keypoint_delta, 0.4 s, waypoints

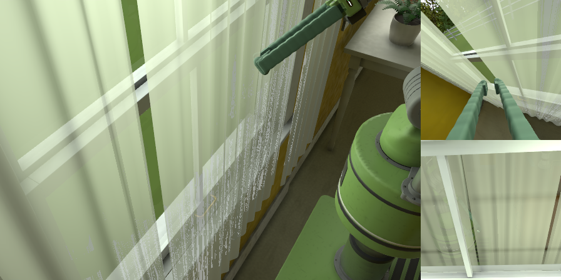R 122 509 771, -78 61 -16, 7 34 94, 22. Camera 1929, 0 70 71, 100 0 0

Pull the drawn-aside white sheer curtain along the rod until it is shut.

R516496493501488458505517533
